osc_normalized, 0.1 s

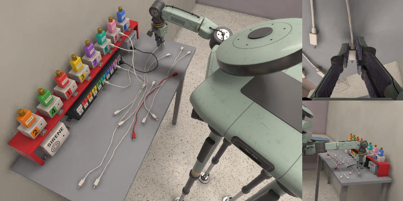R 746 -226 42, -1 -15 -99, 100 -6 0, 13. Base. Camera -11 538 894, 45 -40 -80, -67 -74 0

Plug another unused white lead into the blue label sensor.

[0.010, 0.004, 0.036, 0.006, 0.007, 0.116, 1.00, 0.000, 0.000, 0.000]
